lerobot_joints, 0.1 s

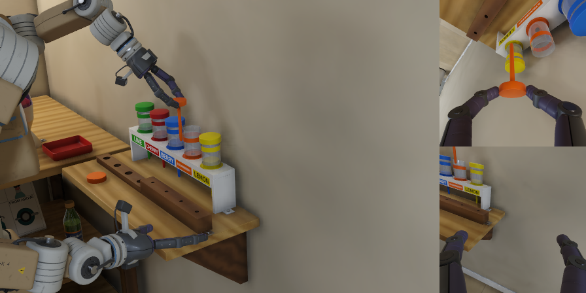R joints -37 5 -7 107 -7 8 78, 329 -197 113, 94 26 -21, 29 -94 16, 126, tips 0 -74 146, 0 74 147. L joints 64 26 -50 89 -72 -28 -6, 533 107 278, 46 -46 -75, 71 71 0, 34, tips 0 25 146, 0 -25 146. Torso joints 619. Base. Camera -221 -1208 741, 52 78 -36, 82 -57 -4
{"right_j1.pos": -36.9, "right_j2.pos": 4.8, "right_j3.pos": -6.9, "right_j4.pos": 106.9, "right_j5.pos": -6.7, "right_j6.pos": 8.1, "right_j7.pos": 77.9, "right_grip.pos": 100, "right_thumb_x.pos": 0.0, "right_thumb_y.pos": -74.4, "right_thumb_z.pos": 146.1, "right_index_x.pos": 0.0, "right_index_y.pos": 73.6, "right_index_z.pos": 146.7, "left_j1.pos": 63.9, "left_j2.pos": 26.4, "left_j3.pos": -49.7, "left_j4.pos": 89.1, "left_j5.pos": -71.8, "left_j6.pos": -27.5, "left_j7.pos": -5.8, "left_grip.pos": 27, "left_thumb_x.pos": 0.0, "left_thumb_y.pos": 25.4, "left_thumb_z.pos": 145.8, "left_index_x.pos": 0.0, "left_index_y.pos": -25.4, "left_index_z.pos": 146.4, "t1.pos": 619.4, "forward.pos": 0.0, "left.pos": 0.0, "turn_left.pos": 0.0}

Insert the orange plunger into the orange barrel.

{"right_j1.pos": -36.8, "right_j2.pos": 4.8, "right_j3.pos": -6.9, "right_j4.pos": 106.8, "right_j5.pos": -6.7, "right_j6.pos": 8.1, "right_j7.pos": 77.9, "right_grip.pos": 100, "right_thumb_x.pos": 0.0, "right_thumb_y.pos": -74.4, "right_thumb_z.pos": 146.1, "right_index_x.pos": 0.0, "right_index_y.pos": 73.6, "right_index_z.pos": 146.8, "left_j1.pos": 69.6, "left_j2.pos": 26.7, "left_j3.pos": -49.3, "left_j4.pos": 78.3, "left_j5.pos": -72.5, "left_j6.pos": -21.6, "left_j7.pos": -12.5, "left_grip.pos": 15, "left_thumb_x.pos": 0.0, "left_thumb_y.pos": 14.3, "left_thumb_z.pos": 142.8, "left_index_x.pos": 0.0, "left_index_y.pos": -9.0, "left_index_z.pos": 141.9, "t1.pos": 619.4, "forward.pos": 0.0, "left.pos": 0.0, "turn_left.pos": 0.0}
